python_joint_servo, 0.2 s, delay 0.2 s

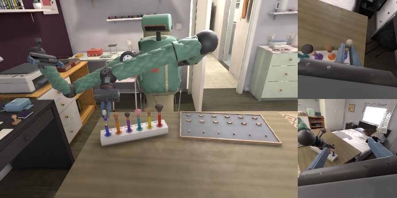R joints 18 65 25 113 110 -57 137, 665 -549 351, 74 67 -7, 64 -67 37, 110. L joints 113 0 -106 93 -122 78 101, 806 -284 145, 79 -1 -61, -1 -100 0, 13. Torso joints 451. Base. Camera 1467 -62 555, -89 -3 -46, -1 100 -5
right.servo_j([0.314, 1.130, 0.435, 1.967, 1.926, -0.997, 2.399])
right.gripper.move(0.110)
left.servo_j([1.965, 0.000, -1.843, 1.629, -2.132, 1.358, 1.765])
left.gripper.move(0.013)
torso.move(0.451)
base.move(0.000, 0.000, 0.000)

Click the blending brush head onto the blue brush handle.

right.servo_j([0.313, 1.129, 0.436, 1.967, 1.926, -0.998, 2.399])
left.servo_j([1.953, -0.005, -1.850, 1.628, -2.145, 1.353, 1.769])
left.gripper.move(0.000)
